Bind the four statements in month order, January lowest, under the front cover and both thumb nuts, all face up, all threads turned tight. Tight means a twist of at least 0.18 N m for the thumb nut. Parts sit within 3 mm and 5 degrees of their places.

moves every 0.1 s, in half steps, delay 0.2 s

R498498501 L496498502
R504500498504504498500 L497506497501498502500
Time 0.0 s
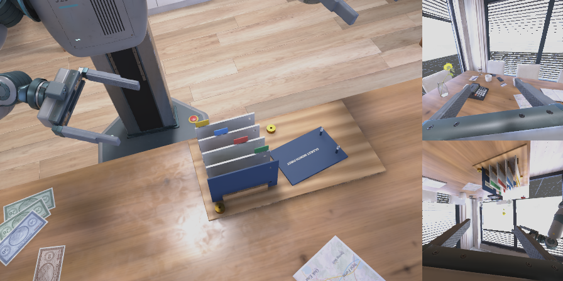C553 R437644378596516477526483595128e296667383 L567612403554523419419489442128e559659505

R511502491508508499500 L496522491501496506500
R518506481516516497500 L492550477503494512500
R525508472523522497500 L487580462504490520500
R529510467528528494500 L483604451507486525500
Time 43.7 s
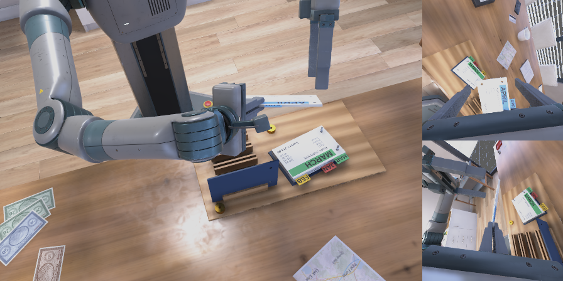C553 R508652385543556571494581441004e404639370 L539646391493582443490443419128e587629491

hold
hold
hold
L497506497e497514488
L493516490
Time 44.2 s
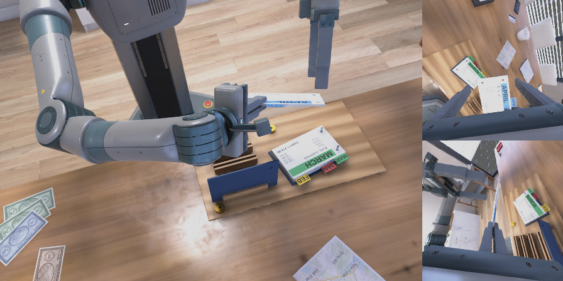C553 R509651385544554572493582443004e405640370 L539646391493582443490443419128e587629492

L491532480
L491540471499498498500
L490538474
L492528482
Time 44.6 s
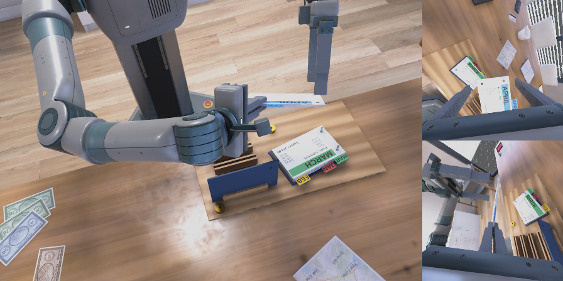C553 R509651384544554572493582443004e406641370 L539650389493582443490443419128e587631490

L495516489
L496510495
hold
hold
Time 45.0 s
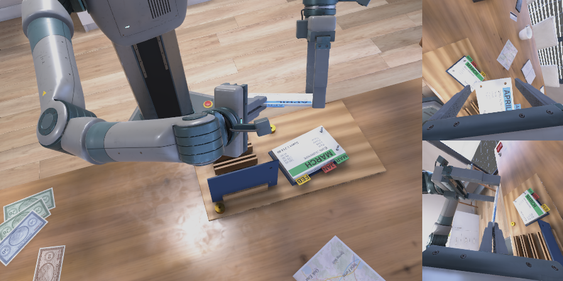C553 R509651385544554572493582443004e406641370 L538655386494582443490443419128e586634488

hold
L496496502500500500460
L498496501500500500460
L498496501500500500460
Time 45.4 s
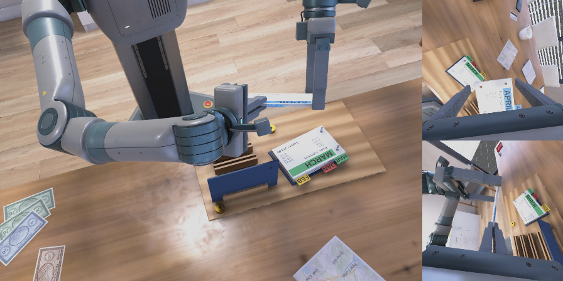C553 R509651385544554572493582443004e406641370 L538656385494582443490443419127e586635488

L498498501500500500490
R496496500500500500520 L496498502500500500490
L496498502500500500490
R496498502
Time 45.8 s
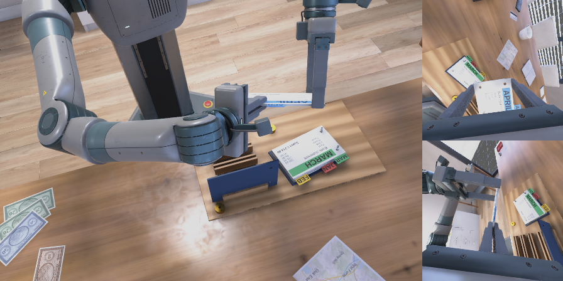C553 R509651385543554572493582443005e406641370 L538655385493582443490443419104e586635488

hold
R494494496
R486484484
R472472462496500500500 L501502502503498501500
R458464440491498500500 L504510505507494501500
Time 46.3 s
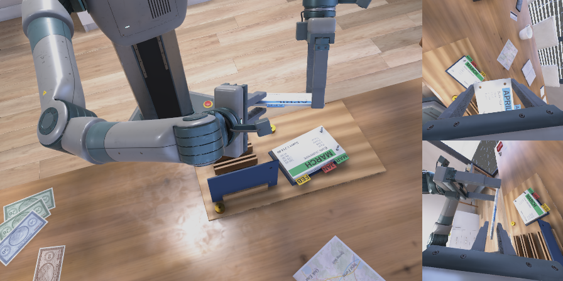C553 R509651384543554572493582443024e406641370 L538656385494582443490443419104e586635488

R449472435482494499500 L512526508514488502500
R451492445471490498500 L521542513523480503500
R457516462462486497500 L529556516528474505500
R461528471455484498500e477474493 L532564518533470505500
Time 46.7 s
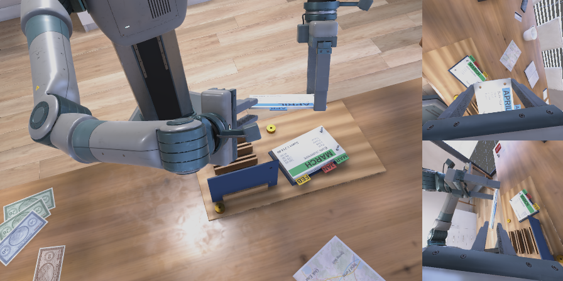C553 R501646374542560569495577436024e404634369 L540659386496586449496448414104e586635486

R463536475453484499500e468478492 L535568519535470504500
R465536476453484497500 L533568520535468504500
R465536476455486496500 L533568520535468504500
R467534475455486496500 L532566518535468504500
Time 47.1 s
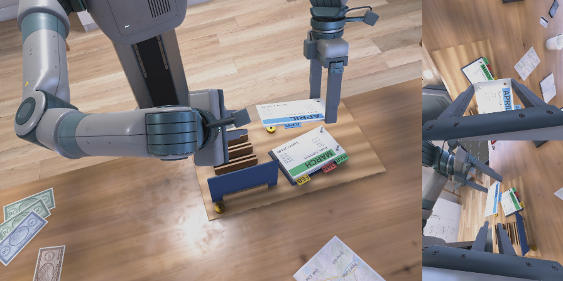C553 R496651370538573557502561420024e400631368 L545669389500593464510464407104e585636483

R465534476455486498500 L532568518536470506500
R467534475453484499500 L530570519536470506500
R467534475455484498500 L530578519533470505500
R467536475455484498500 L525584517528474503500
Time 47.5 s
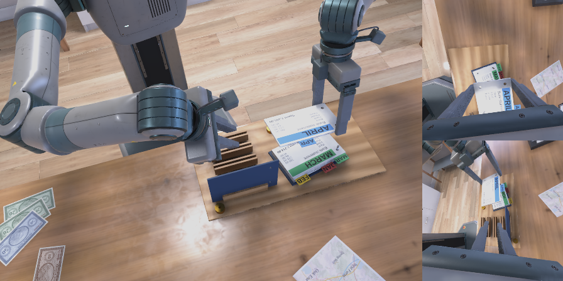C553 R491657365535585538510537408024e393629366 L551681391501599484528484405104e582638478

R467546475455486498500 L517584514521482502500
R470562476457486497500 L508572508
R474570481466490498500 L502550504
R484566488479492498500e471532500 L499526503500498500500
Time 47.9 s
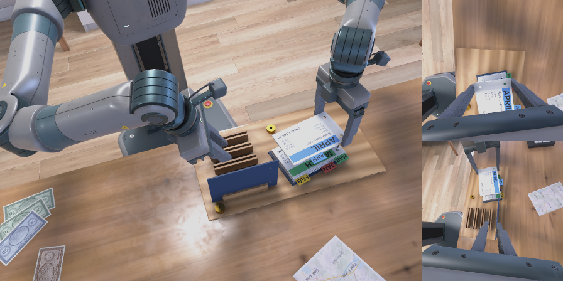C553 R486664361533593518518512402024e386630365 L555695394500600500542500409104e580643475

R491548495e485520500
Re498514501
hold
hold
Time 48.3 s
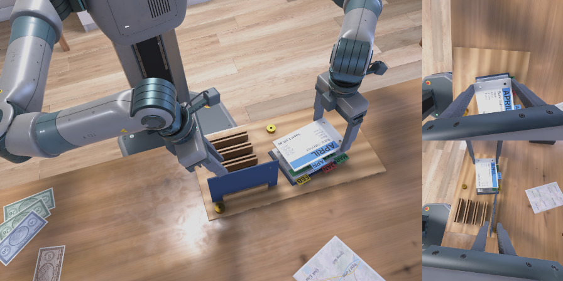C553 R484675358534594508523500403024e380634365 L556701394500600500543500410104e580646475

hold
R498512501 L498500501
R499530503 L497506499
R499556503 L497510499499500498500
R499572503 L495514498
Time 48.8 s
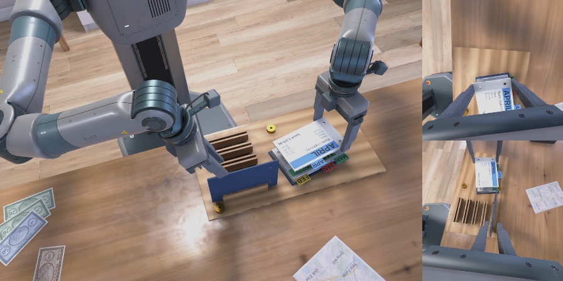C553 R484676358534594508523500403024e380635365 L556700394500600500543500410104e580646475

R498568501498500501500 L496514500
R498552501 L496514502
R499530503 L498516501
R499516503500500500476 L499518503
